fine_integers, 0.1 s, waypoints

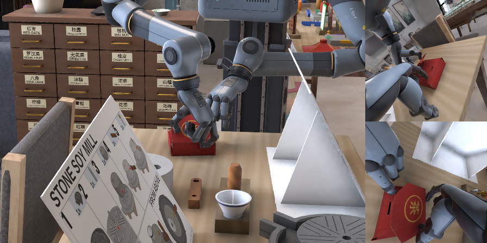R 552 -17 45, -7 -41 -91, 14 90 -41, 37, tips 17 10 114, 27 83 115, 6 44 75, -13 40 67. L 410 15 42, 13 -5 -99, -95 27 -14, 51, tips 17 -1 123, 28 -93 125, 6 -44 75, -13 -40 67. Base. Camera 1903 438 555, -90 -31 -31, -33 94 1
55185,-1684,4456,-2364,-30271,6559,3686,1686,998,11367,2713,8296,11490,560,4373,7527,-1310,4025,6682,41020,1458,4155,-18409,24437,-1787,5061,1650,-128,12337,2778,-9280,12464,560,-4397,7451,-1309,-4011,6693,0,0,0

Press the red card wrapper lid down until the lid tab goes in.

54390,-1825,3756,-5387,-29823,5367,3667,1763,922,11424,2693,8285,11498,560,4366,7479,-1309,4055,6711,40914,1460,3890,-18439,24456,-1627,4938,1656,-87,12311,2728,-8934,12526,560,-4398,7460,-1313,-4010,6702,-10,-1,1
